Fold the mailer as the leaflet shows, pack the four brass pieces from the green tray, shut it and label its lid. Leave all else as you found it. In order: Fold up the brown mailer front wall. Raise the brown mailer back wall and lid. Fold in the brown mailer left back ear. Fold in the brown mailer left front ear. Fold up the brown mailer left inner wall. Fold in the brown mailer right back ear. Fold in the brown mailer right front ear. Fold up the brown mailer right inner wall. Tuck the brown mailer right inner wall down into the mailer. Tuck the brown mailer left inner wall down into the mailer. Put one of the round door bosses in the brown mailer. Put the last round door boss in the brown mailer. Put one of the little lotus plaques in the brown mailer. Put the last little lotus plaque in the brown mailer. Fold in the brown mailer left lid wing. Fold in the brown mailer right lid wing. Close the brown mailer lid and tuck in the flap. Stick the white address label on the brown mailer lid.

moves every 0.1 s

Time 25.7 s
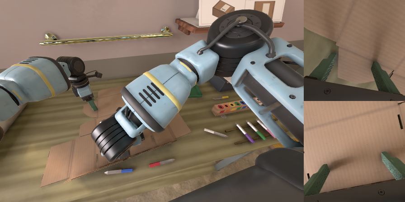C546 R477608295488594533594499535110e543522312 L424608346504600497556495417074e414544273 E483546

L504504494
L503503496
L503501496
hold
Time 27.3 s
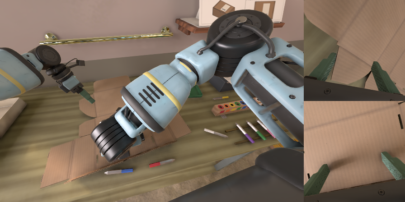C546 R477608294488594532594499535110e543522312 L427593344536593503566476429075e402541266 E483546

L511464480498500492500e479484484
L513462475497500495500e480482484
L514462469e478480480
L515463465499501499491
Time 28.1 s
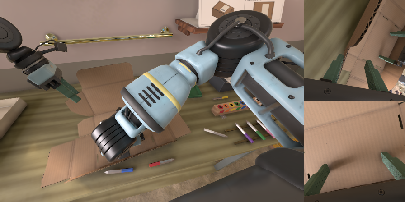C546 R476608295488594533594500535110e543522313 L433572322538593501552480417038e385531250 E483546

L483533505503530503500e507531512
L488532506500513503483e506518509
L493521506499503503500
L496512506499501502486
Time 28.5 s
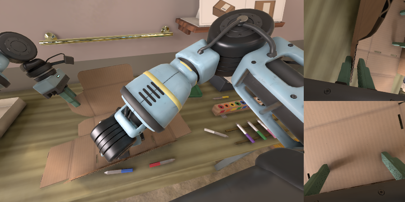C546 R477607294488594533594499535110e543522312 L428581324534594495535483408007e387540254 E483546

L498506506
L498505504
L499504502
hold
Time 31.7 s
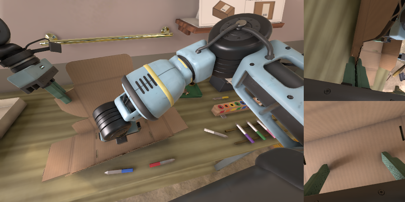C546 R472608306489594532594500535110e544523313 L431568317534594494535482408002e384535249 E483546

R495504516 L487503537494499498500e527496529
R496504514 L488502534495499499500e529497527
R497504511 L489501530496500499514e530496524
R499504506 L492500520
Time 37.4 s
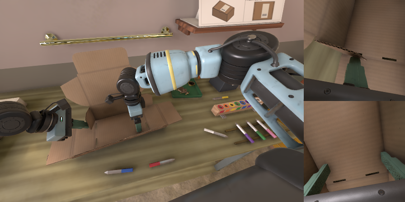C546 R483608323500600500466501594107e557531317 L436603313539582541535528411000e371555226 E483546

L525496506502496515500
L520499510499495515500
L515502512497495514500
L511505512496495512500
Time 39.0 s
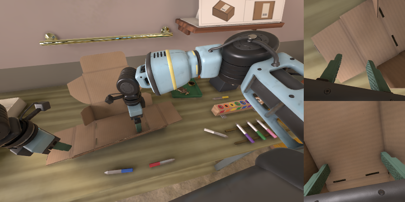C546 R483608323500600500466501594107e557531317 L420601289504598519596501471059e368549221 E483546

L495500463494459501500e495495485
L502502461496462500500
L512504463498469500500
L520506468499476499500
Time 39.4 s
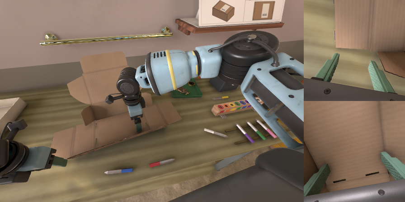C546 R483608323500600500466501594107e557531317 L423602273495599515598502521062e367548215 E483546

L525507479500483498500
L527507490501488499500
L522507504502493500500
L514507515503497500500e508503522
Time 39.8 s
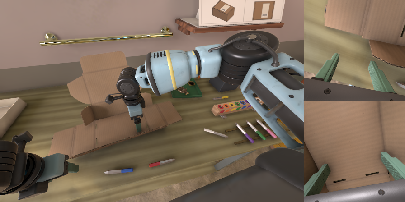C546 R483608323500600500466501594107e557531317 L433604270493598517593500536062e369551222 E483546

L502506523502499500500
L493505528501500500500
L489504532499500499500
L489503534495500498500
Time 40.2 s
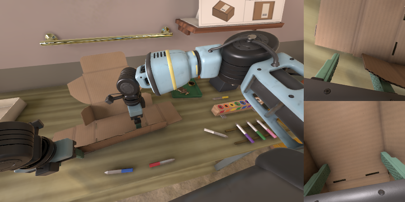C546 R483608323500600500466501594107e557531317 L430606282494598516593500537062e371552228 E483546

L497503534489500496500
L508502532485500495500
R499516498 L518501528484500493500
R499516498501500501500 L526501523483500493500e526500540
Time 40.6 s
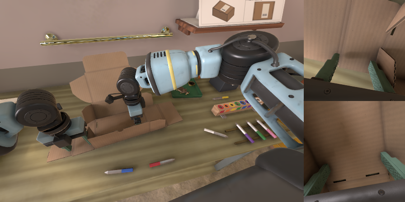C546 R483608323500600500466501594107e557531317 L434607294503600495593499536062e378553240 E483546

L530501513484500494500
L530500506487500495500
L519501502492500497500
L503501500498500500500
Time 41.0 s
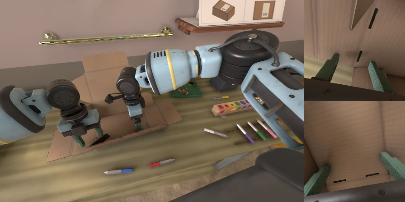C546 R483608323500600500466500594107e557531317 L444606296509597479593500536062e387553252 E483546

L479500498507500502500
L459499496513500504500
L451498494514499504500
L454498494511499503500
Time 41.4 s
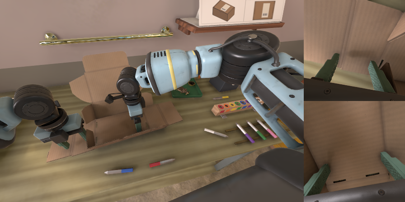C546 R483608323500600500466500594107e557531317 L428605294503600496593498537062e378552241 E483546

L458498495507500501500e479493464
L461497497504500499500e484492469
L462497499502500497500
L465498499501500497500
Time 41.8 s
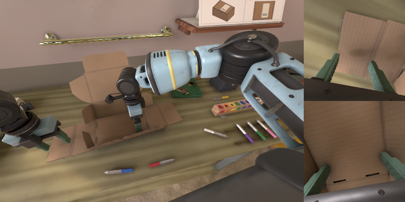C546 R483608323500600500466500594107e557531317 L412604292506600502593494537062e370549226 E483546

L478499500
hold
hold
hold
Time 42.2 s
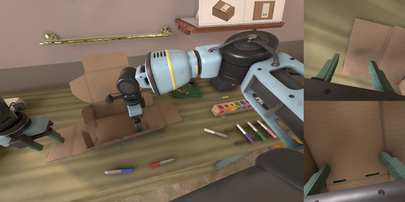C546 R483608323500600500466500594107e557531317 L408603292506600502593494537062e369549223 E483546

hold
hold
L498502502
hold
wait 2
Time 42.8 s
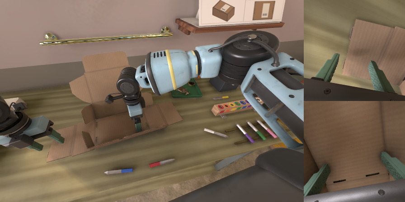C546 R483608323500600500466500594107e557531317 L408604292506600502593494537062e369549223 E483546

L502509504500507500500
L503515507501513500500
L503515506501510500500
L503509503500504500500
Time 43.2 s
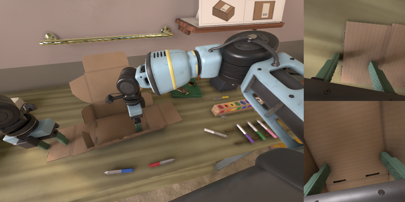C546 R483608323500600500466500594107e557531317 L409608294506600502597494524062e370551225 E483546

L505506503
L507505503
L510505504
L511505504
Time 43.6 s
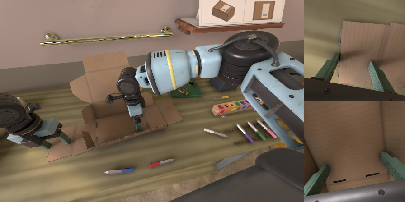C546 R483608323500600500466500594107e557531317 L411609294504600501597496524062e371552227 E483546

L508503504
L506502503503500497500
L506500503512500500500
L506498503521497501500
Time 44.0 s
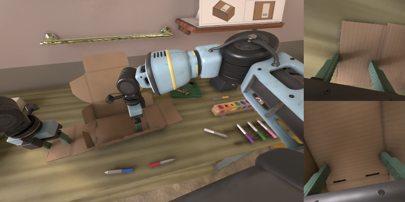C546 R483608323500600500466500594107e557531317 L411608294501599512597496525063e370552225 E483546

L505496506519489497500
L505495507511483491500e495498484
L505492506507488489500
L505487504506496491500
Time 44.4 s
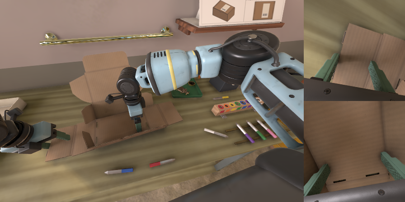C546 R483608323500600500466500594107e557531317 L411605296505596529590483540063e368551216 E483546

L507485502504501493500
L509483501503502493500
L511476502502501493500
L514468504501501494500
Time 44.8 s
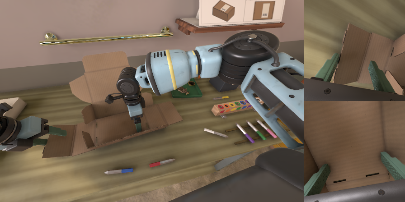C546 R483608323500600500466500594107e557531317 L413596296513594532589475538062e367549213 E483546

L518464506501500496500
L522464508500500498497
L530464511498500499500e509485532
L538466514496501500489
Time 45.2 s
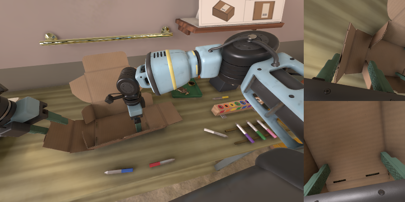C546 R483608323500600500466500594107e557531317 L423580300515594531589474538052e368545221 E483546

L542473515491502500500
L543481515487503499494
L544487515486506497500
L543493515488508494492e529494541
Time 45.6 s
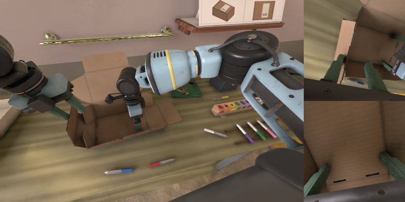C546 R483608323500600500466500594107e557531317 L442572306519598512591478536037e379539243 E483546

L541499514495506491500e522500528
L539505514501503489494e514508517
L535512513504501486500
L526513511505500485508
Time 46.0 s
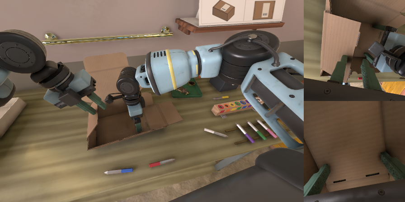C546 R483608323500600500466500594107e557531317 L458574311535593512587463531030e386542252 E483546

L498504501502499495500
L469493491498500508509
L453487486496503514500
L451488485496506514513
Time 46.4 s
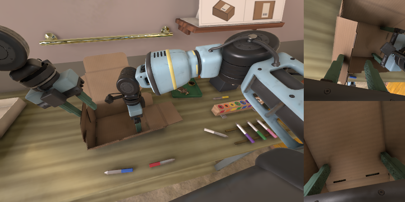C546 R483608323500600500466500594107e557531317 L446571307526596509591472530051e383541249 E483546

L456490487498513513500e490486486
R500514498 L464491489500521512513e492487488
R501505499 L477493494501531511500
R505495500500500502480 L492496500501538510512
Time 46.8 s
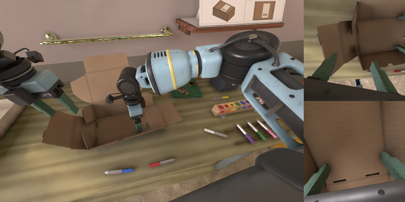C546 R484608323500600499466501594106e557531317 L434568303512599503599488495077e380536244 E483546

R513487502500500504500 L508500506501543508500
R521482506499500507460 L520504509502546506512e518495521
R529486509498500509467 L526510510502545505500e519489520
R535489514496500511460 L526514510501543504509e519492519
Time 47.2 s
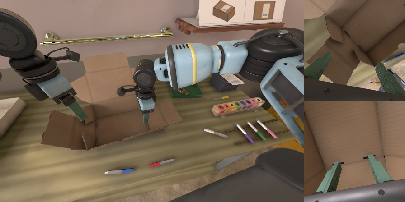C546 R494602326489599497466500594050e571529317 L442570307504600500576497435100e387534252 E483546

R538493519495500513468 L523521510501539503500
R537494523494500515465 L520527509501533502503
R533496528492500516500e546517489 L515536506501524501500
R526497534492500516487 L511539504501517501500
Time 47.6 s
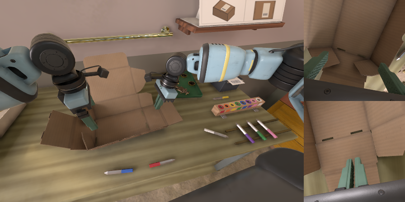C546 R508599337468594486466502594000e594535314 L449583310501600500541500409105e392538258 E483546

R516499536492500515500 L506540502500510500500
R507500536492500513500 L504539502500505500500
R498501535493501510500 L501537501
R491501533494501508500 L500532500
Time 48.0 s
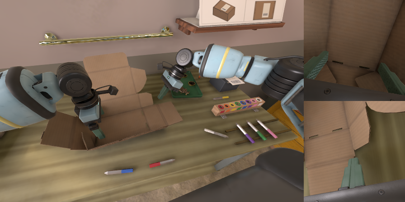C546 R510599352452584476466507594000e596543314 L451599310500600500534500406105e394547259 E483546

R487502533495500506500e466510510 L499520500
R486502531495500505500e462508509
R491501520497501504500 L500500500e499495500
Le500497500
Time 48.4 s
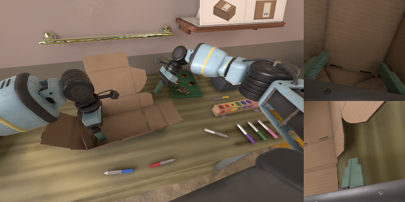C546 R505599362446579471466511593000e582547317 L451602310500600500534500406105e394549259 E483546

hold
R500501500
hold
hold
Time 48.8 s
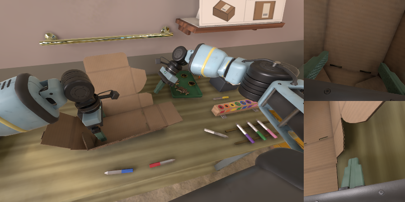C546 R505600362446579472466510594000e582547317 L451603310500600500534500406105e394549259 E483546

hold
R500500500 L500500499
hold
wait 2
L500508500
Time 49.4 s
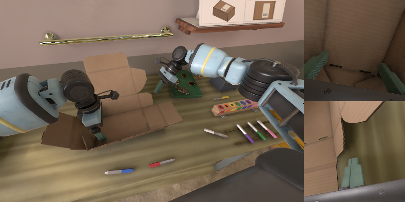C546 R505600362446579472466510594000e582547317 L451603310500600500535500406105e394549259 E483546

R498501499 L500516501
R486504495 L499518501
R475507490 L500515501
R475508485 L500513500
